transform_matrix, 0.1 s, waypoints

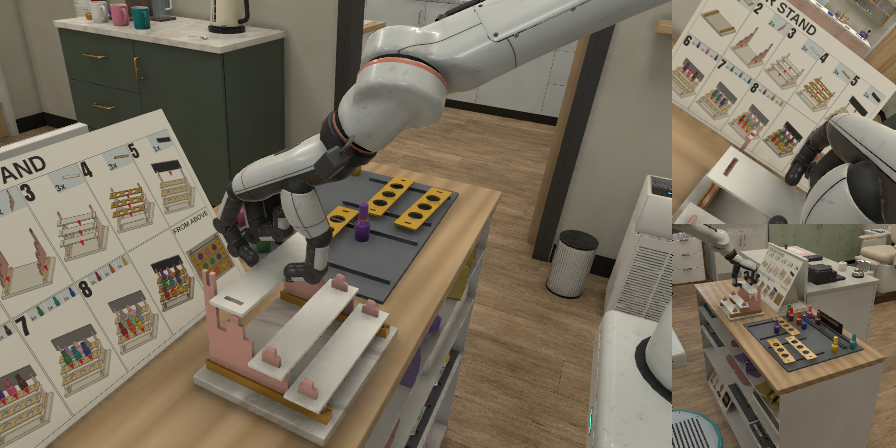R 594 212 133, 1 4 -100, 100 -3 1, 23, tips 24 37 155, 24 98 157, 9 64 89, -14 61 79, -31 59 72. Base. Camera 299 673 509, 36 -79 -49, -90 -44 4
matrix: 0.034 0.999 0.007 0.594 0.999 -0.035 0.036 0.212 0.037 0.006 -0.999 0.133; gripper: 0.023; thumb: 0.024 0.037 0.155; index: 0.024 0.098 0.157; middle: 0.009 0.064 0.089; ring: -0.014 0.061 0.079; little: -0.031 0.059 0.072
base: 0.000 0.000 0.000

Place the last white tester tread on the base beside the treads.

matrix: 0.033 0.999 0.013 0.594 0.999 -0.034 0.033 0.212 0.033 0.012 -0.999 0.123; gripper: 0.008; thumb: 0.025 0.050 0.150; index: 0.026 0.084 0.151; middle: 0.009 0.064 0.090; little: -0.030 0.059 0.073
base: 0.001 0.001 0.000
